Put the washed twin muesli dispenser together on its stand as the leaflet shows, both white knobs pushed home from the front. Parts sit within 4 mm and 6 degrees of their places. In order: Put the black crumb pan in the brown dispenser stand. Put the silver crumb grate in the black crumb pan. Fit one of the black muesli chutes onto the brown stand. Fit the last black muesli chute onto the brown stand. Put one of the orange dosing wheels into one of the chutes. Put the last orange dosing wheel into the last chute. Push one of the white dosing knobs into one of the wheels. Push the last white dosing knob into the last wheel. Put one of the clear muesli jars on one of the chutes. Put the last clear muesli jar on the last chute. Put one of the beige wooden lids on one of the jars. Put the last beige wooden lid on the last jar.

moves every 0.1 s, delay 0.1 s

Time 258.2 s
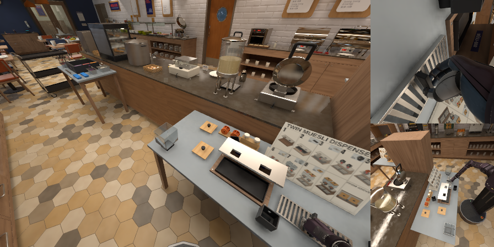C541 R635672278564572527444521580008t513530605i518552605m503550605r491534555l482533549e608582210 E510541

Rt501515496i499494500
Rt502519494m501491497
Rt502523491i500492498
Rt502525490i500491498
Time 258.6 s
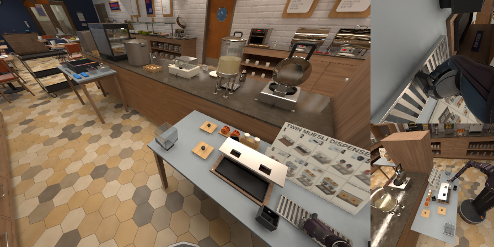C541 R635672278564572527444521580006t513532605i518550606m503550605r491534555l482533549e608582210 E510541

hold
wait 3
R499496501
R499491501
R499483502
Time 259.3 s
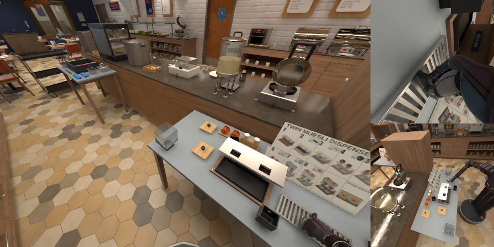C541 R635671277564572527443521580005t514533605i518551607m504550606r491534555l482533549e609580210 E510541

R498478501
R498477501
R498479501
R498480501
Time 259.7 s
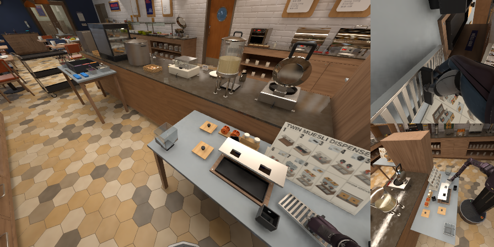C541 R635664278564572527444521580004t515535605i519553608m504551606r491534555l482533549e612569213 E510541

R498482501
R498488500
hold
R499499500
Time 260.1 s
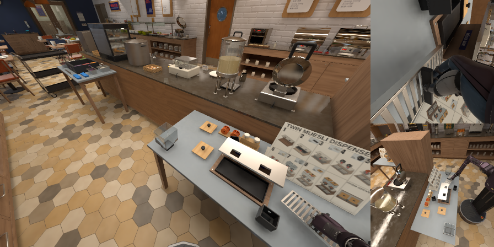C541 R635658277564572526444521580004t515535605i519553608m504551606r491534555l482533549e613562216 E510541

hold
hold
R491495505501498500500
R482492510502495500500
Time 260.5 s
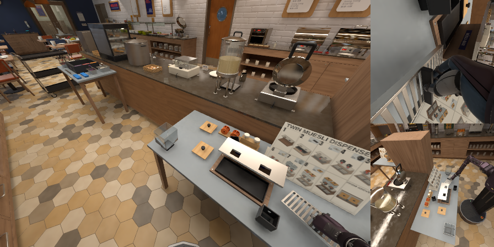C541 R635658278564572527444521580004t515535605i519553608m504551606r491534555l482533549e613562217 E510541

R470491518503491500500
R461494523504488500500
R456497527504488501500
R456498528504490501500
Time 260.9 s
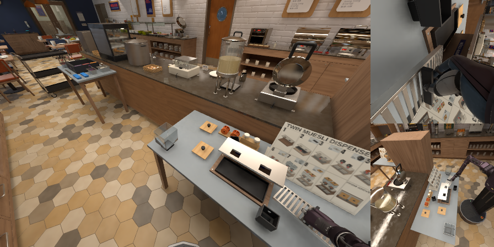C541 R623656285560571537434518573004t515535605i519553608m504551606r491534555l482533549e613564216 E510541

R457500530503491501500
R459501532503492500500
R462502532503493500500
R466501529502495500500
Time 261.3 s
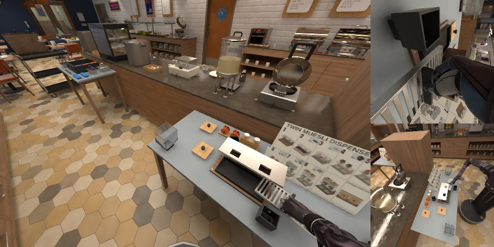C541 R608656296555569546426514566004t515535605i519553608m504551606r491534555l482533549e611574217 E510541

R469501528501495500500
R471501527501496500500
R471501526501496501500
R471501525502496501500
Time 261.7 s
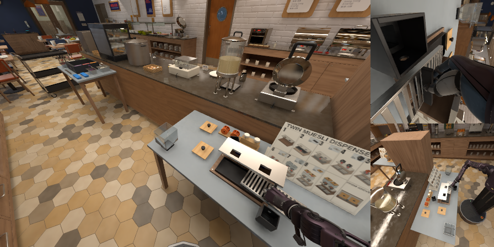C541 R596657307552569551423513562004t515535605i519553608m504551606r491534555l482533549e610582224 E510541

R470501525
R470501525501497500500
R470500524501497500500
R469500524501497500500
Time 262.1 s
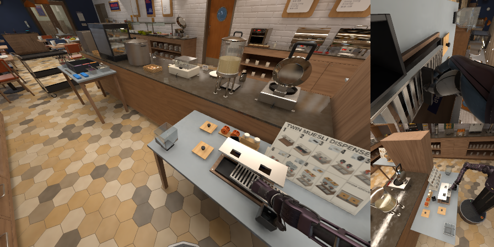C541 R585657317549568554420511559004t515535605i519553608m504551606r491534555l482533549e607588232 E510541

R470500522501497501500
R473500520501497500500
R479501516
R486502512e494505514
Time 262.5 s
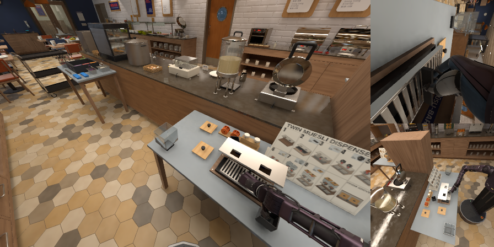C541 R574658326547568557418510556004t515535605i519553608m504551606r491534555l482533549e603594239 E510541

R493501507
hold
hold
hold
